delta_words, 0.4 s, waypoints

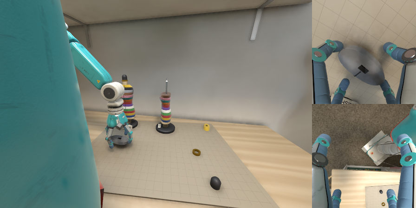R 320 -175 -142, -12 94 -33, -63 19 75, 126, tips 0 -73 123, 72 0 123, 0 72 123, -72 0 123. L -164 294 396, 0 100 -1, -33 -1 -94, 82, tips 0 49 123, 51 0 123, 0 -47 123, -50 0 123. Base. Head 56 18. Camera 335, 0 31 95, 100 0 0

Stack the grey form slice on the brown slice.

R right 0r500500500 L right 36 up 76 away 21 ccw 26 open 2t500501500i496500500m500498500r502500500 B500500500 E499500
